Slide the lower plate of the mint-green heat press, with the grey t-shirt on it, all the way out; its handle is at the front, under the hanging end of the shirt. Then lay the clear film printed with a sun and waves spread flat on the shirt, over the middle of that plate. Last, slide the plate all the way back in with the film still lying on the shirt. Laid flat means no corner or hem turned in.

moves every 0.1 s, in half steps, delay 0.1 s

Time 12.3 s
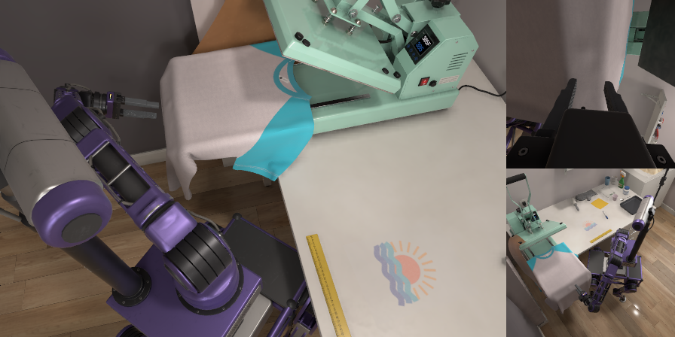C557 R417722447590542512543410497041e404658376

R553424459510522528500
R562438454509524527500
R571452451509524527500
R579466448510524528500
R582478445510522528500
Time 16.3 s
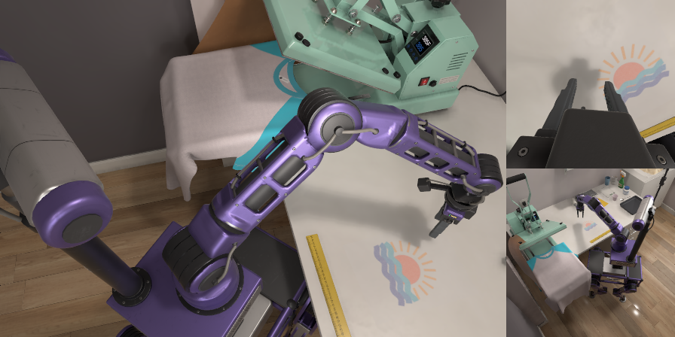C557 R608734351499600500452500412041e529629357

R510554496e518534509
R502530501499500497500e507514505
hold
hold
R500498500
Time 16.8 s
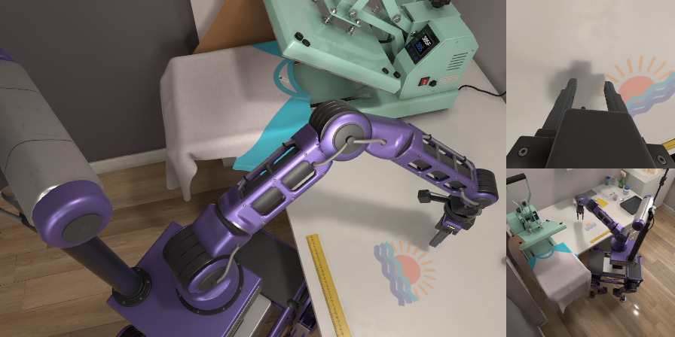C557 R611744350500600500451500413041e534637358

R500502500500500500528
R497518503
R496536505
R498544506500502500500
R499544504
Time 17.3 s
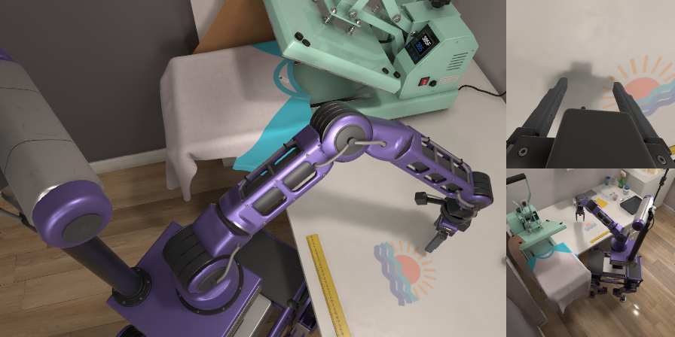C557 R610749351500600500451500413069e535639358

R499536502
R500524500
R500514500
R500510500
R498508499
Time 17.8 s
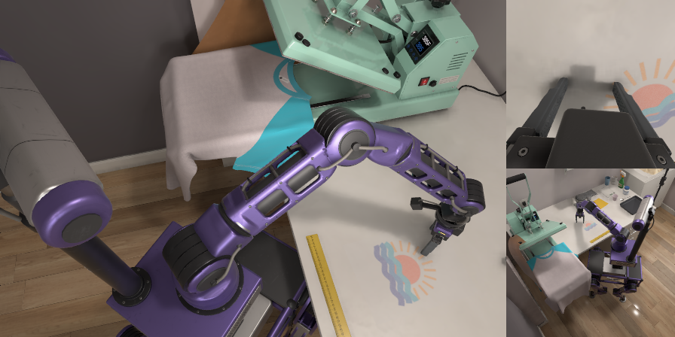C557 R610756352500600500450500413069e537643359

hold
hold
R498508499499500502490
R498508499499500502490
R498508499497500501490
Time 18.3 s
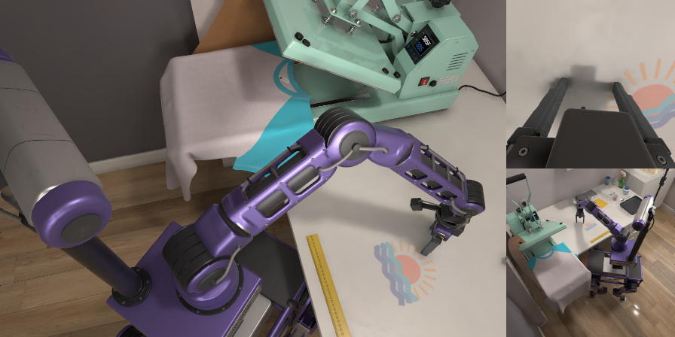C557 R610756352501600501451501413062e537643358

R498508499497500501490
hold
R497508497499500502503
hold
hold
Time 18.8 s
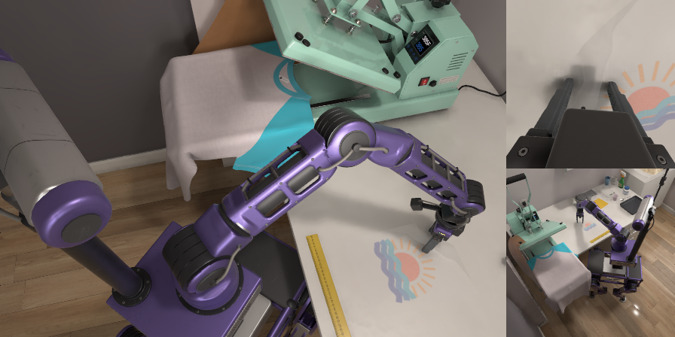C557 R610756352500600501451501413053e537643358

hold
R498508499
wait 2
R498508499497500501490
R498508499497500501490
R498508499499500502490
R499508497499502502490
R498508499499502502490
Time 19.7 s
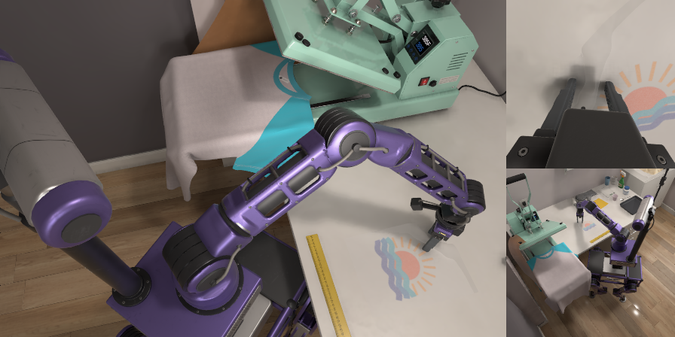C557 R610756352500600501451501413037e538643358

hold
hold
hold
hold
R498508499500500500503
R500500500
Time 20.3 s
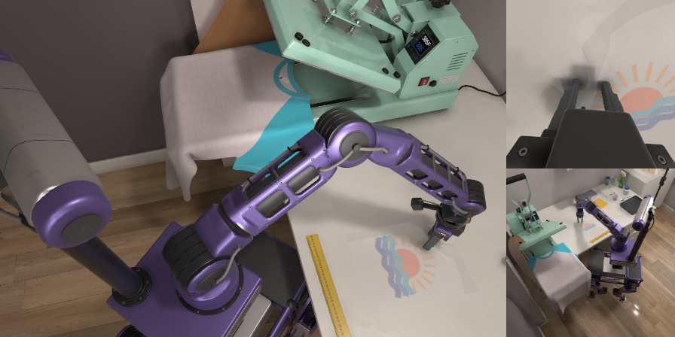C557 R610756352500600500450500413033e538644358

hold
hold
hold
hold
R500502500500500500533
hold
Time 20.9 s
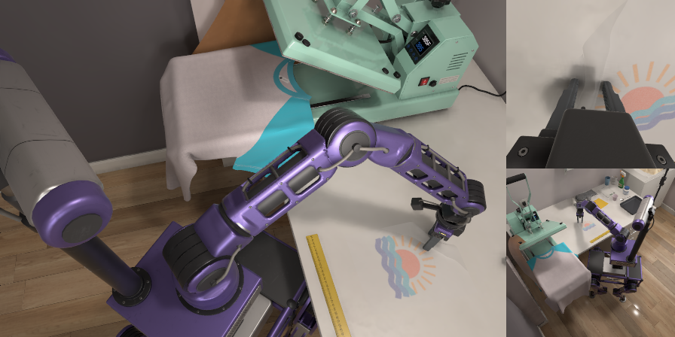C557 R610756352500600501450501413037e538643358

hold
hold
hold
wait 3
R498496499
R495492496
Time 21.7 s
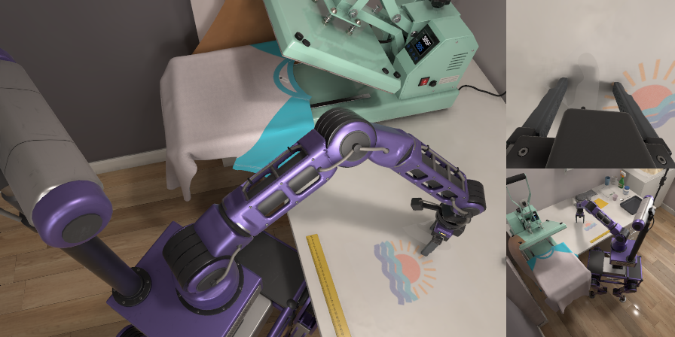C557 R610756352500600501450501413070e538643358

R494496493
R497502492
R500508496
R501510498
R500510500
